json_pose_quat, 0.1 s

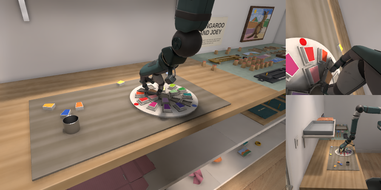R 598 21 33, 19 -31 -93, 89 46 2, 22, tips 15 21 125, 15 72 126, 7 43 70. Base. Camera 134 352 318, 74 -46 -48, -51 -86 4
{"arm": {"position": [0.598, 0.021, 0.033], "rotation": [0.163, 0.512, 0.839, -0.084], "gripper": 0.022, "thumb": [0.015, 0.021, 0.125], "index": [0.015, 0.072, 0.126], "middle": [0.007, 0.043, 0.070]}, "base": [0.000, 0.000, 0.000]}

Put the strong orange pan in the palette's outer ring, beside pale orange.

{"arm": {"gripper": 0.021, "thumb": [0.015, 0.021, 0.124], "index": [0.015, 0.073, 0.126], "middle": [0.007, 0.043, 0.073]}}
